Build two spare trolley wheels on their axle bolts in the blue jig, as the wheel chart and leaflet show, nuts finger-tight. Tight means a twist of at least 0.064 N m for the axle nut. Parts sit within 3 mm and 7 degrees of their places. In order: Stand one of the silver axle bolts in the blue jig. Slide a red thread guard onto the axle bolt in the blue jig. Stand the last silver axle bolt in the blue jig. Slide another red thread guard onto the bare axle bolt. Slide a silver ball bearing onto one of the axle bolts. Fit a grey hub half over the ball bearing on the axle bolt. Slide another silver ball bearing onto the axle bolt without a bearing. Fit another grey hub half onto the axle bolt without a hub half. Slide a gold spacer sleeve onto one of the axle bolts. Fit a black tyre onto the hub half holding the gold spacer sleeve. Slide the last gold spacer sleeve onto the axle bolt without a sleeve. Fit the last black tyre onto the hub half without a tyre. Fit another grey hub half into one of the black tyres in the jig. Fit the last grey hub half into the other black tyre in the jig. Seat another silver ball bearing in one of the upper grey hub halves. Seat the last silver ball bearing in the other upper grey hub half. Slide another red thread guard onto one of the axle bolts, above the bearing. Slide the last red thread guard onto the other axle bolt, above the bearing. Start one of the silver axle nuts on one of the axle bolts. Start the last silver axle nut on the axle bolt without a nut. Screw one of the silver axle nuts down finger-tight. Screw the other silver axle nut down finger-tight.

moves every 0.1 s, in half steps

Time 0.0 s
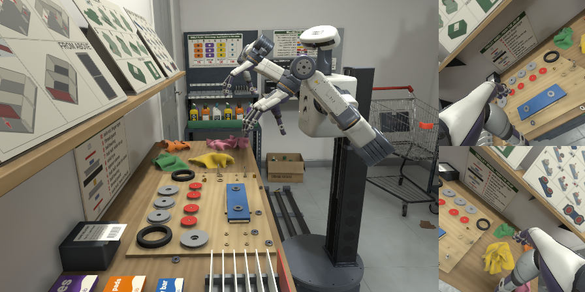C517 R520545583500600500400500498096t515488623i521606624m504606625r487607622l472604602e537511666 L533563481500600500600500502096t515512623i521394624m504394625r487393622l472396602e613573468

hold
B500502500
B500509500
B501518500
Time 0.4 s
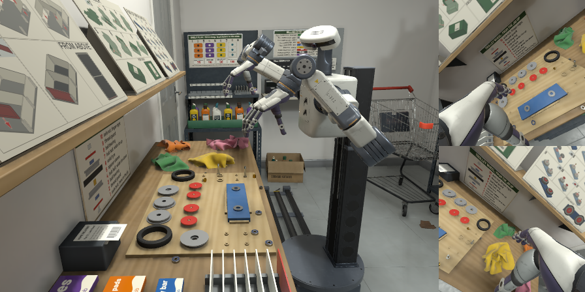C517 R520545582500600500400500498096t515488623i521606624m504606625r487607622l472604602e537511664 L533563479500600499600500502096t515512623i521394624m504394625r487393622l472396602e613573467

B501527500
B501536500
B501544500
B502552500
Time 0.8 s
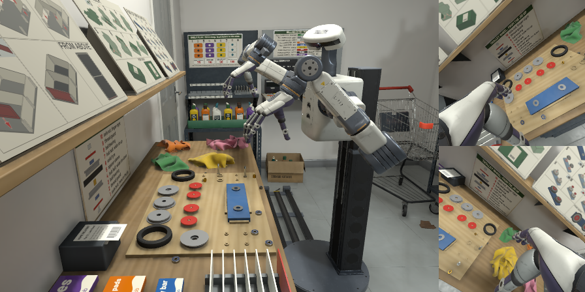C517 R520545568500600500400500498096t515488623i521606624m504606625r487607622l472604602e537511650 L533563466500600500600500502096t515512623i521394624m504394625r487393622l472396602e613573453

B502558501
B502563501
B502566500
B502570500
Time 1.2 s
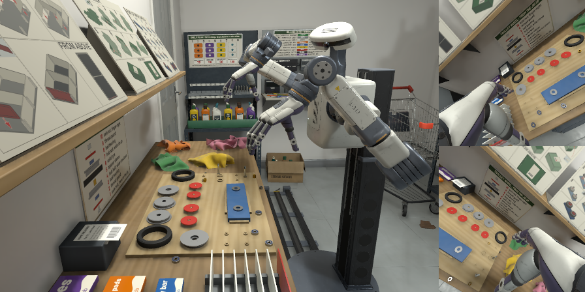C517 R519545542500600500400500498096t515488623i521606624m504606625r487607622l472604602e537511624 L533563439500600500600500502096t515512623i521394624m504394625r487393622l472396602e612573427

B502571500
B503573501
B503571500
B502571500
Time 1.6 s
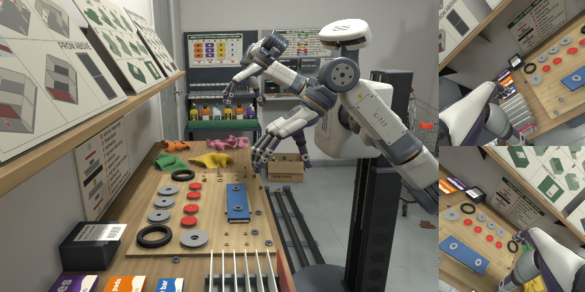C517 R519545512500600500400500498096t515488623i521606624m504606625r487607622l472604602e536511594 L533563409500600500600500502096t515512623i521394624m504394625r487393622l472396602e612573397

B502569500
B502564501
B502559501
B502552500
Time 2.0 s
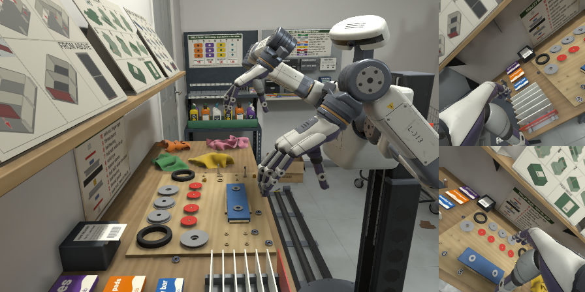C517 R519545484500600500400500498096t515488623i521606624m504606625r487607622l472604602e536511567 L533563381500600500600500503096t515512623i521394624m504394625r487393622l472396602e612573370

B502545500
B501538500
B501530500
B501521500
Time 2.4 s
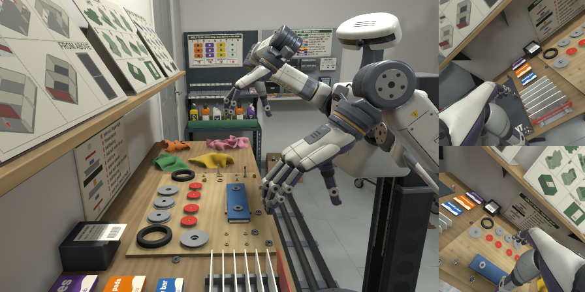C517 R519545466500600500400500498096t515488623i521606624m504606625r487607622l472604602e536511550 L533563364500600500600500503096t515512623i521394624m504394625r487393622l472396602e612573353

B500512500
hold
hold
hold
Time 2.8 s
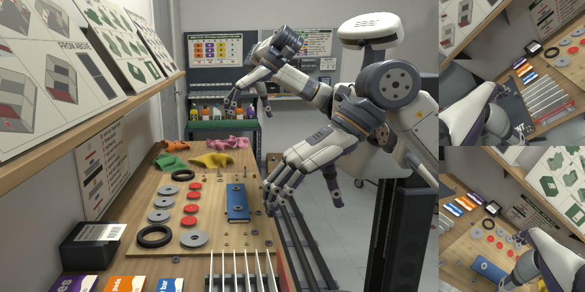C517 R519545465500600500400500498096t515488623i521606624m504606625r487607622l472604602e536511547 L533563362500600500600500503096t515512623i521394624m504394625r487393622l472396602e612573350

hold
hold
hold
hold
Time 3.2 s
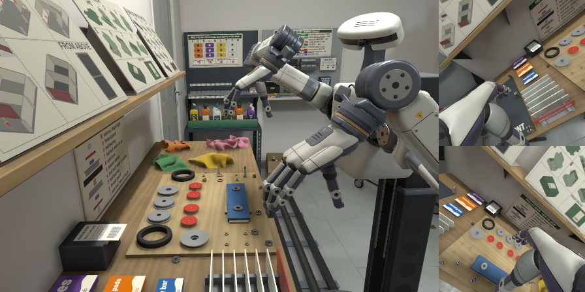C517 R519545465500600500400500498096t515488623i521606624m504606625r487607622l472604602e536511547 L533563362500600500600500503096t515512623i521394624m504394625r487393622l472396602e612573350

hold
hold
hold
hold
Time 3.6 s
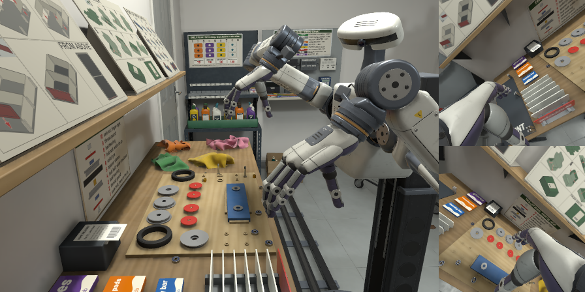C517 R519545465500600500400500498096t515488623i521606624m504606625r487607622l472604602e536511547 L532563362500600500600500503096t515512623i521394624m504394625r487393622l472396602e612573350

hold
R500502500e497496501 L500502500e501500503
Re494490501 Le502500504
Re493486503 Le503500507
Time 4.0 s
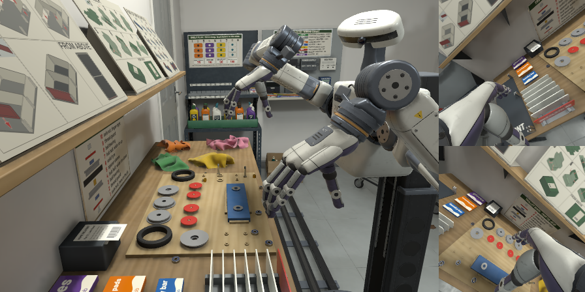C517 R519545465500600500400500498096t515488623i521606624m504606625r487607622l472604602e536510547 L532563362500600500600500503096t515512623i521394624m504394625r487393622l472396602e612573351

Re492482502 Le504498509
Re492480502 Le505498510
Re489478503 Le507494511
Re489476503 Le511494513
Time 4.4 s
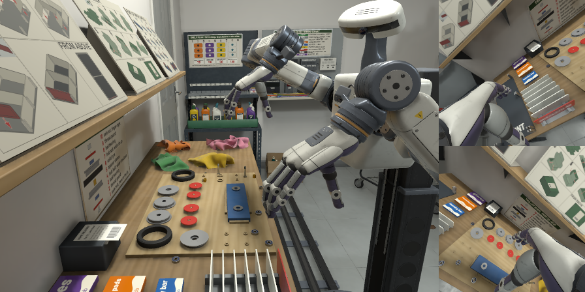C517 R519545465500600500400500498096t515488623i521606624m504606625r487607622l472604602e534506548 L533563362500600500600500503096t515512623i521394624m504394625r487393622l472396602e613573352

Re489474503 Le511492516
Re490474501 Le511492516
Re490476501 Le511490516
Re491476499 Le512488515
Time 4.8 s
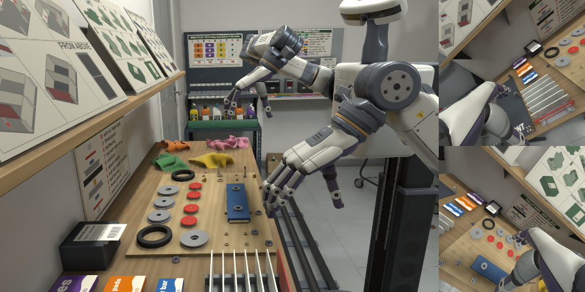C517 R519545465500600500400500498096t515488623i521606624m504606625r487607622l472604602e532501548 L533563362500600500600500503096t515512623i521394624m504394625r487393622l472396602e616571355

R500500500e493478500 Le512488515
Re493480500 L500500500e511490513
Re496484500 L500498500e507490511
R500498500e496488500 Le506492509
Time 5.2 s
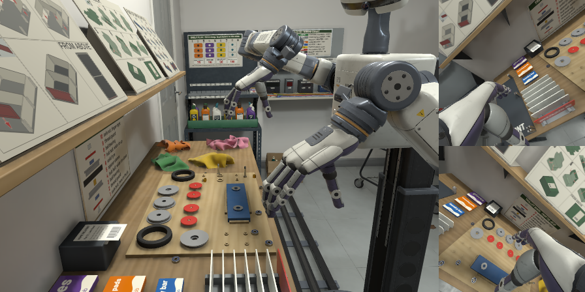C517 R519545465500600500400500498096t515488623i521606624m504606625r487607622l472604602e531498548 L533563362500600500600500503096t515512623i521394624m504394625r487393622l472396602e617569358

Re497492501
hold
hold
hold
L499498502
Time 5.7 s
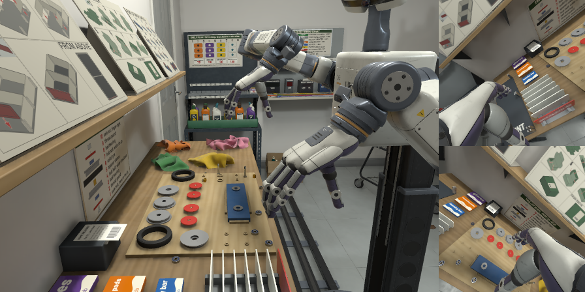C517 R519545465500600500400500498096t515488623i521606624m504606625r487607622l472604602e531497548 L532563362500600500600500503096t515512623i521394624m504394625r487393622l472396602e618568359

L497500505500502500500
L489506514502504501500e492504502
L480512525504508500500e481510505
L470518538506514499500e470514507
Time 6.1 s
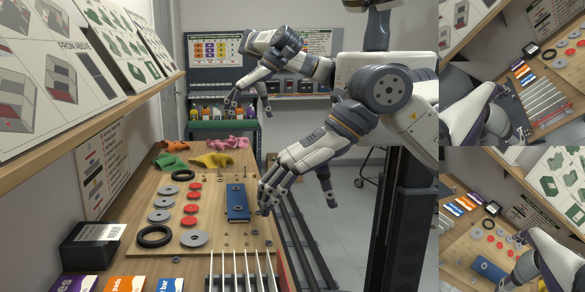C517 R519545465500600500400500498096t515488623i521606624m504606625r487607622l472604602e531497548 L530565366500600501600500499096t515512623i521394624m504394625r487393622l472396602e617569359

L460520550506518499500e463514508
L454520563506522501500e456514511
L449520576506524501500e448516513
L445518586506528501500e439514515
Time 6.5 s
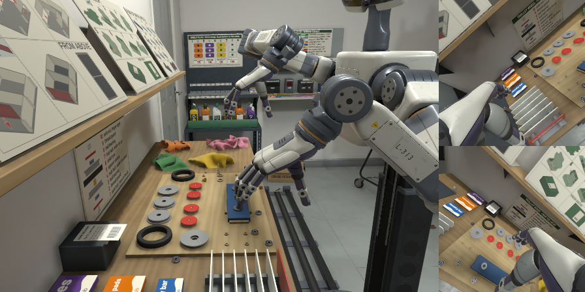C517 R519545465500600500400500498096t515488623i521606624m504606625r487607622l472604602e531496548 L521569378501600505599500484096t515512623i521394624m504394625r487393622l472396602e608572361

L444516595506532501500e434512516
L444514602505534503500e431508516
L448510609502534504500
L452504609501534503500
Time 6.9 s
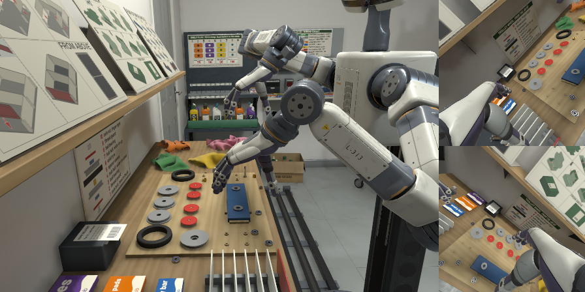C517 R519545465500600500400500498096t515488623i521606624m504606625r487607622l472604602e531497548 L512571395501600507594501465096t515512623i521394624m504394625r487393622l472396602e595573363

L459500606499534502500e428492517
L465500598496532502500e434486516
L473500589495528504500e444484515
L481498577495524504500e451484515
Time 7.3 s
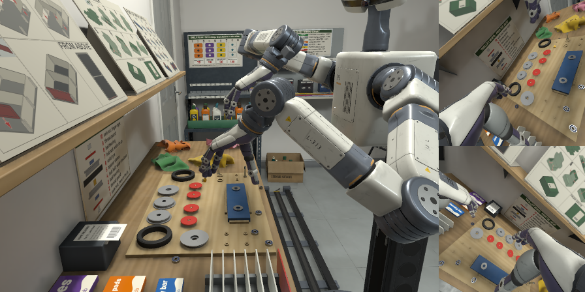C517 R519545465500600500400500498096t515488623i521606624m504606625r487607622l472604602e531496548 L505571414501600504584501446096t515512623i521394624m504394625r487393622l472396602e582571367

L485496566496522502500e458484512
L489498552496518502500e463482510
L491500537496512502500e475488506
L496500521497508501500e486492503
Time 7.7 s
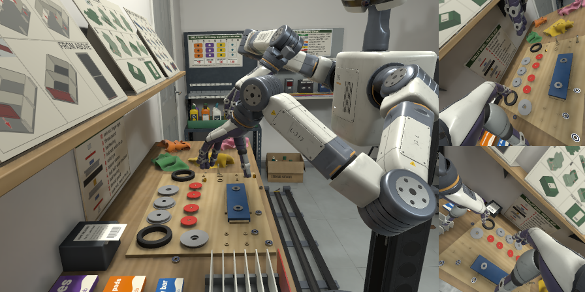C517 R519545465500600500400500498096t515488623i521606624m504606625r487607622l472604602e531496548 L502571426500600500577500436096t515512623i521394624m504394625r487393622l472396602e575568369

hold
hold
L500500500
hold
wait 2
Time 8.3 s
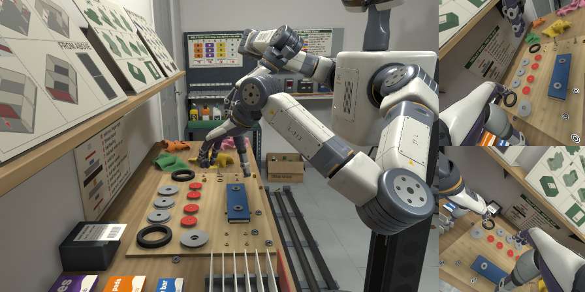C517 R519545465500600500400500498096t515488623i521606624m504606625r487607622l472604602e531496548 L502571426500600500576500435096t515512623i521394624m504394625r487393622l472396602e574567369

R503502499499500497500
R507506500495502492500
R513510498492502486500e498506511
R519514500486504480500e498506518
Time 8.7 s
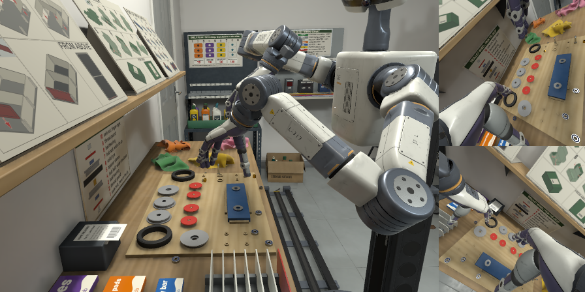C517 R520546465504600498400504498096t515488623i521606624m504606625r487607622l472604602e530497549 L502571426500600500576500435096t515512623i521394624m504394625r487393622l472396602e574567369

R525516497483506473500e499506521
R533516497480508467500e498512527
R541514495477510460500e497516531
R546512493473512455500e498518534
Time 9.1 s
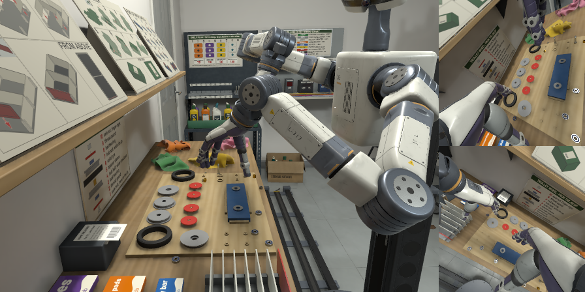C517 R528549463528594482404528502096t515488623i521606624m504606625r487607622l472604602e530499553 L502571426500600500576500435096t515512623i521394624m504394625r487393622l472396602e574567369

R552506492470516449500e498522541
R557498491466522441500e500524542
R561484488463526435500e500530549
R559472487463530430500e502530550
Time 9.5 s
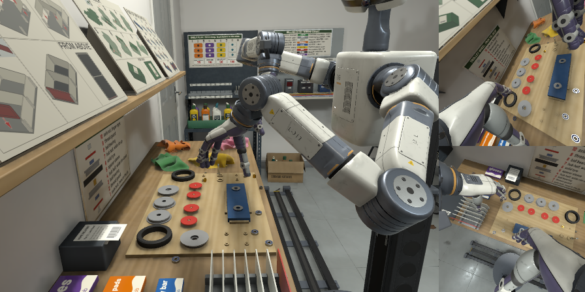C517 R539548460552576461419558504096t515488623i521606624m504606625r487607622l472604602e530504562 L502571426500600500576500435096t515512623i521394624m504394625r487393622l472396602e574567369

R556456485461534422500e504534554
R546440486461538418500e508532556
R533424488460542412500e512532561
R516412493462546409500e514538565
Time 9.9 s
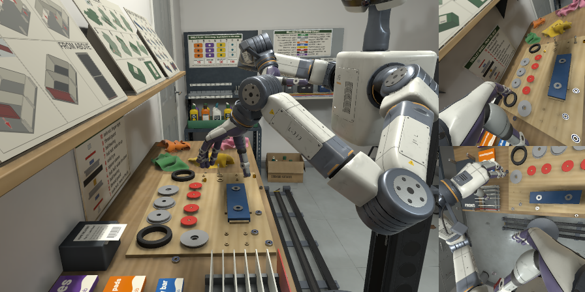C517 R549536456567528431461592500096t515488623i521606624m504606625r487607622l472604602e531509572 L502571426500600500576500435096t515512623i521394624m504394625r487393622l472396602e574567369

R497404498464550403500e517542564
R474398508465554396500e521542565
R450396516465554392500e526538565
R426404529466554390500e530538565
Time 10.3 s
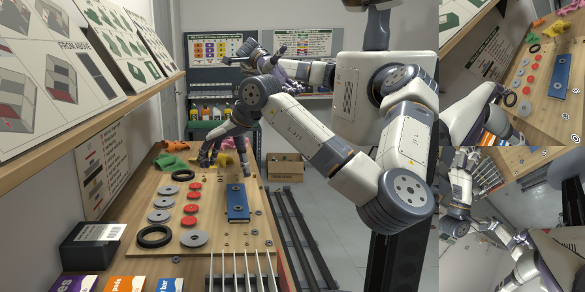C517 R542512457531467411530592476096t515488623i521606624m504606625r487607622l472604602e535516584 L502571426500600500576500435096t515512623i521394624m504394625r487393622l472396602e574567369

R402416541468556387500e533542565
R387434555472556384500e537542562
R373454570473554380500e542536561
R368480581474552381500e545536560
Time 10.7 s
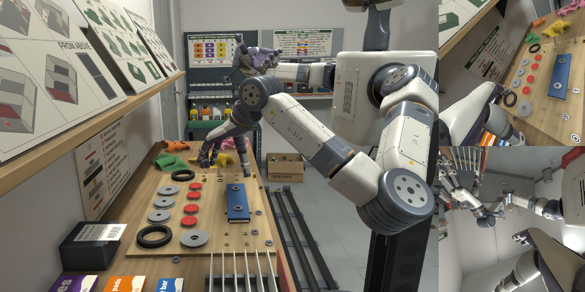C517 R518500468465452419570544444096t515488623i521606624m504606625r487607622l472604602e542523596 L502571426500600500576500435096t515512623i521394624m504394625r487393622l472396602e574567369

R366504592474550381500e546534559
R376532600474550381500e548534553
R382556608476550382500
R389580620479554384500
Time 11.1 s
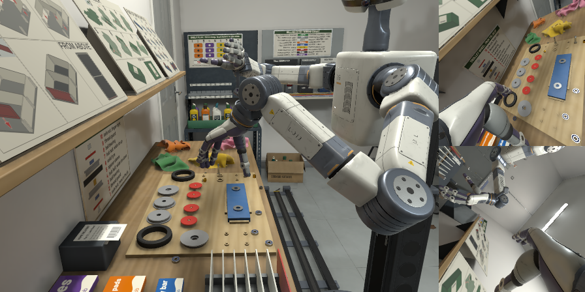C517 R492508488417491445556480420096t515488623i521606624m504606625r487607622l472604602e551528607 L502571426500600500576500435096t515512623i521394624m504394625r487393622l472396602e574567369

R399598626484558392500
R417614632488560397500e552514541
R444620630491556403500e547514534
R472624626492552406500e551512536
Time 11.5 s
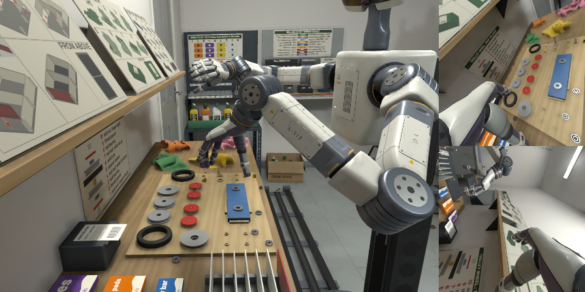C517 R478532514415547477498453412096t515488623i521606624m504606625r487607622l472604602e561531615 L502571426500600500576500435096t515512623i521394624m504394625r487393622l472396602e574567369

R498620618494550410500e547508531
R519610608497544416500e543500526
R536600595498540423500e539498521
R548590583498534431500e540498522
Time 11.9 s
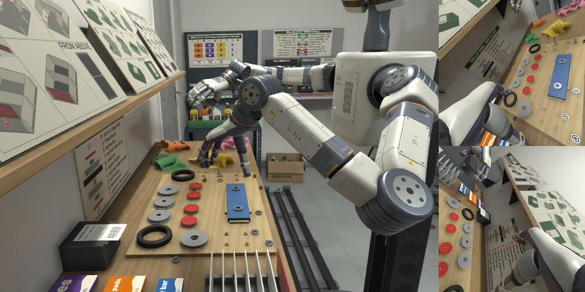C517 R482552533443582493455462419096t515488623i521606624m504606625r487607622l472604602e570532620 L502571426500600500576500435096t515512623i521394624m504394625r487393622l472396602e574567369

R555576571499530436500e533504515
R557562561500526443500
R557550549498522450500
R553540540498518457500
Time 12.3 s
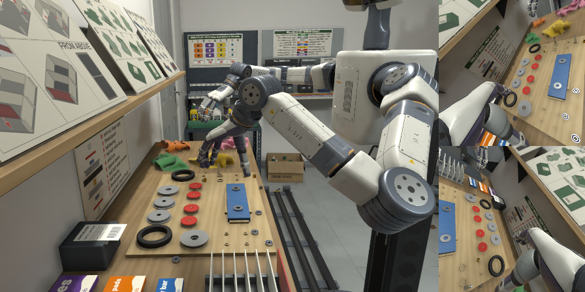C517 R495567547482598499429486431096t515488623i521606624m504606625r487607622l472604602e576532623 L502571426500600500576500435096t515512623i521394624m504394625r487393622l472396602e574567369

R547530531500514465500
R535522524501510472500
R526514516500506481500
R514508511500504488500
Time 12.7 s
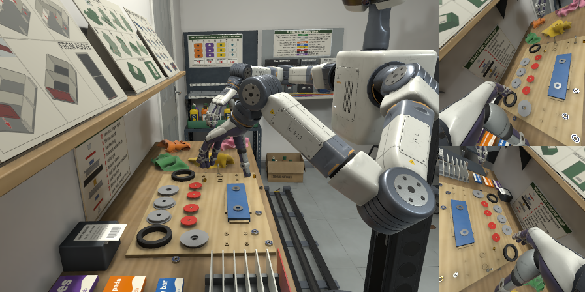C517 R503571551499600500423499436096t515488623i521606624m504606625r487607622l472604602e579531625 L502571426500600500576500435096t515512623i521394624m504394625r487393622l472396602e574567369

hold
hold
hold
R497510501
R493526503
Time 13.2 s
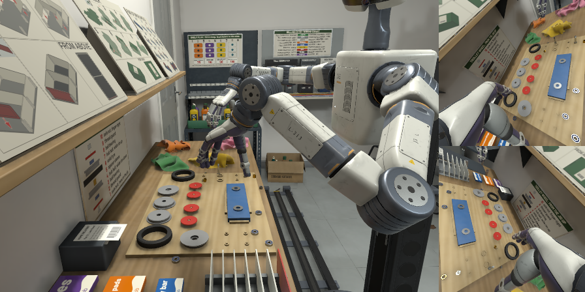C517 R503571551500600500423500436096t515488623i521606624m504606625r487607622l472604602e579531625 L502571426500600500576500435096t515512623i521394624m504394625r487393622l472396602e574567369

R489550507500502500500
R483572508
R477594511500504500500
R473604514
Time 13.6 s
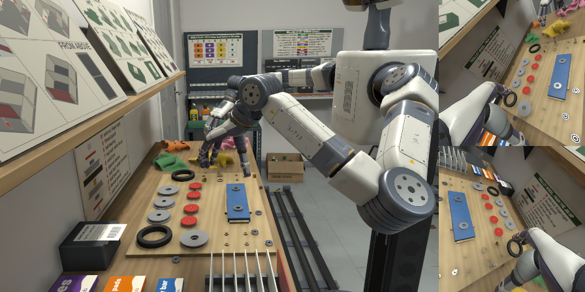C517 R499586553500600500422500438096t515488623i521606624m504606625r487607622l472604602e579535624 L502571426500600500576500435096t515512623i521394624m504394625r487393622l472396602e574567369

R473608514500504500500
R476600513
R482582510
R490558505500502500500
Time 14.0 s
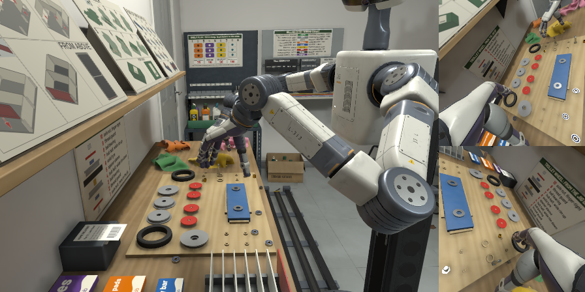C517 R495604555501600500421500439096t515488623i521606624m504606625r487607622l472604602e576541622 L502571426500600500576500435096t515512623i521394624m504394625r487393622l472396602e574567369

R494532501
R497514501
R500504500
hold
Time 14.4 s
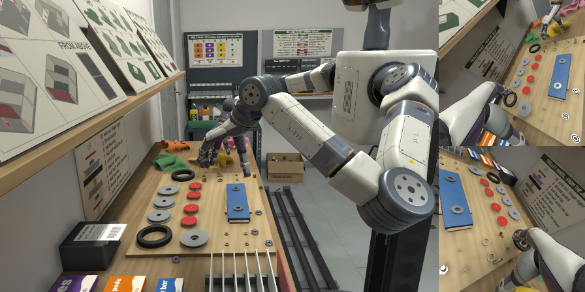C517 R495607556501600500421500439096t515488623i521606624m504606625r487607622l472604602e576543621 L502571426500600500576500435096t515512623i521394624m504394625r487393622l472396602e574567369

hold
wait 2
Ri499500500m500493500r500499500
Ri497500500m500467494r500480501l501492504
Ri495500500m501445473r501448487l503463506
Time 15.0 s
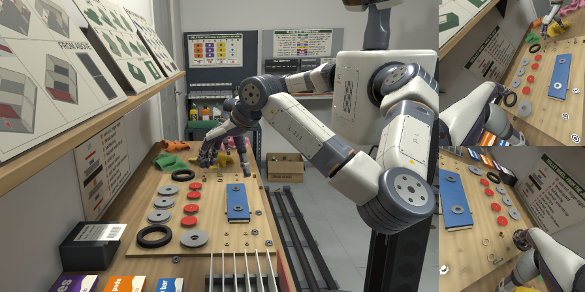C517 R495607556501600500421500439091t515488623i519606624m504582622r487593623l473598605e576543622 L502571426500600500576500435096t515512623i521394624m504394625r487393622l472396602e574567369

Rm502450457r502438457l507439486
Ri497500500m502474462r502460448l506448460
Rr502488462l504475456
Rm500498493r501499488
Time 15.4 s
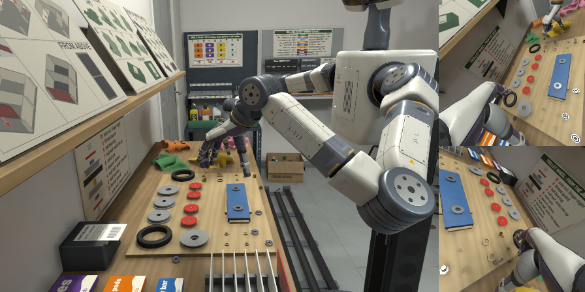C517 R495607556501600500421500439072t515488623i515605624m506544579r490540569l479538567e576543622 L502571426500600500576500435096t515512623i521394624m504394625r487393622l472396602e574567369

Rm500499494r500500498
R500502500t500505501i500491501r500500497l500501495
R500508500t500512501i500484500
R500516500t500514501i500485497
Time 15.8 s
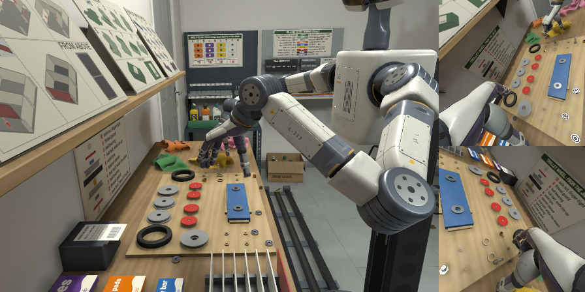C517 R495608556501600500421500439061t515494624i515595625m506543574r490540567l478539560e576543621 L502571426500600500576500435096t515512623i521394624m504394625r487393622l472396602e574567369

R500522500t500512497i500486487
R498524499t500510492i501488484
R498524499500502500500t500513483i501490488
R500524500i501490495e494500499
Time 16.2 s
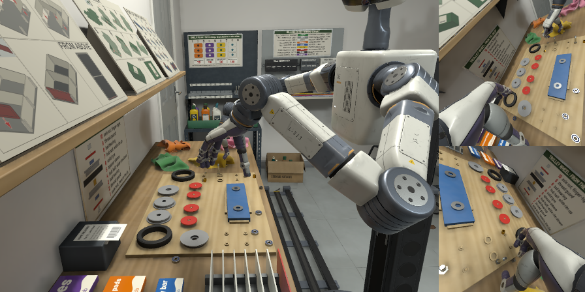C517 R495613555501600500420501440031t516513612i516576608m506543574r490540566l478539559e575544621 L502571426500600500576500435096t515512623i521394624m504394625r487393622l472396602e574567369

R500524500t501511491i501491499e494500499
R497522501t501510497i501495500e495506497
R498524499t501510499i500495500e498510496
R500524500t500499499i500498499
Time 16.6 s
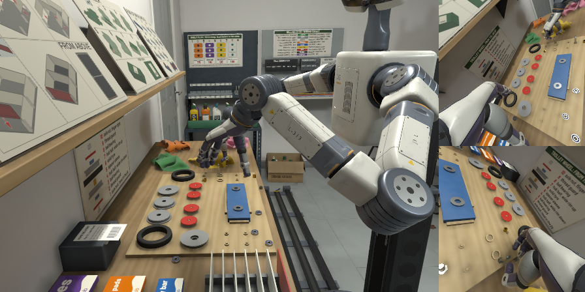C517 R494617555501600500420501440015t517525607i517567608m506543574r490540566l478539559e574545620 L502571426500600500576500435096t515512623i521394624m504394625r487393622l472396602e574567369

R500524500t500499499i501496498m500500498r500500498l501500498
R499524502t500501500i500499500m500501500r499500500l501500500
R500528500r500500501l500500501
R500530500t501504500i500500501r500500501l500500501
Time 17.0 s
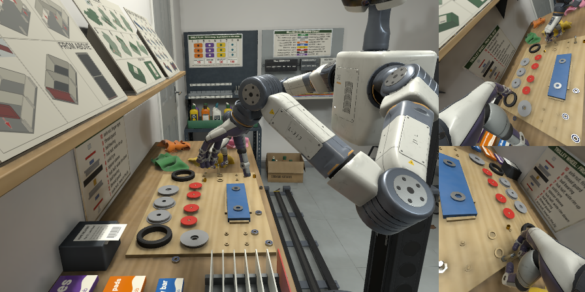C517 R494621556501600500420501440015t517525607i517566608m506544573r490540566l479539559e573547619 L502571426500600500576500435096t515512623i521394624m504394625r487393622l472396602e574567369

R500530500t500501499i500498499
R500528500t501503499i501495499m500500498r500500498l500500498
R500518500t500504500i500495500m500500501r500501500l501500500
R500510500i500496501r500500501l500500501
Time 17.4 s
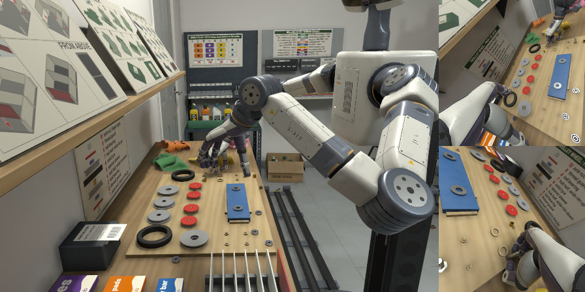C517 R494627555501600500420501440009t517529606i518562608m506544573r490540565l479539559e573549619 L502571426500600500576500435096t515512623i521394624m504394625r487393622l472396602e574567369

Rt500503501i500496501r500500501l500500501
Rt500503500i500495500
Rt500503500i501494500
Rt500504500i501494500
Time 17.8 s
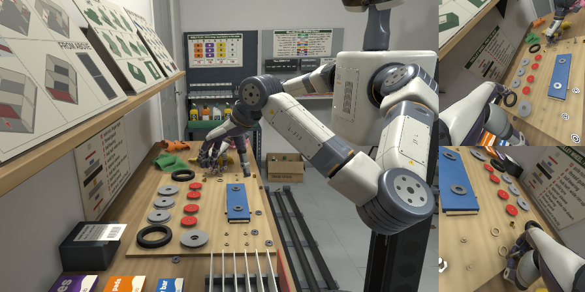C517 R494627555501600500420501440002t517533606i519556608m506544574r490540566l478539560e573549618 L502571426500600500576500435096t515512623i521394624m504394625r487393622l472396602e574567369

Ri501495500
Rt500503500i500498500
Rt500500499i500498498
Rt501502498i501496497m500500498r500500498l500500498
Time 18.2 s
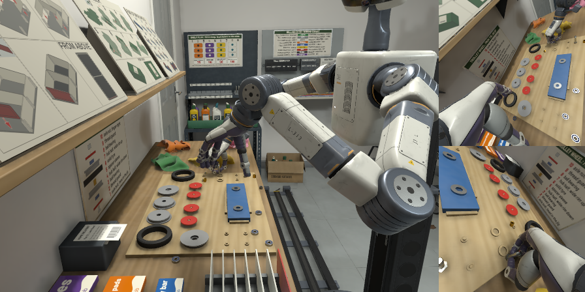C517 R494627555501600500420501440000t517534607i519554609m506544574r490540566l478539560e573549618 L502571426500600500576500435096t515512623i521394624m504394625r487393622l472396602e574567369

Rt501505497i501493496m500500497r500500497l501500497
R500498500i501494497m500500497r500500497
R500488500t501506497i501494497m500500497r500500497l501501497
R501476498i501494497m500500497r500500497
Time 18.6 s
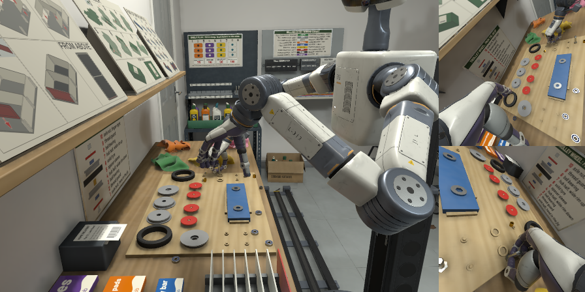C517 R494626555501600500420501440000t518535606i519553608m506544570r490540562l479540556e573549619 L502571426500600500576500435096t515512623i521394624m504394625r487393622l472396602e574567369

R501456494m500500497r500500497l500500498
R502440485500496500500m500500497r500500497l500500498
R503430472499492502500
R508434456499490502500m500500497r500501497l500501498
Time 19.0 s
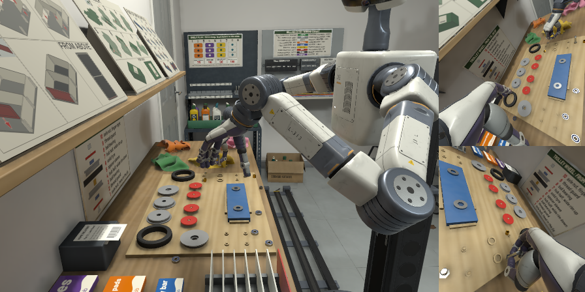C517 R495615552500600500422500438000t518535606i519553608m506544567r490540559l479540553e573546620 L502571426500600500576500435096t515512623i521394624m504394625r487393622l472396602e574567369

R512446439499490502500
R513460421497488501500m500500497l500501498
R518478406497488501500r499501499e459508475
R519490392497488501500
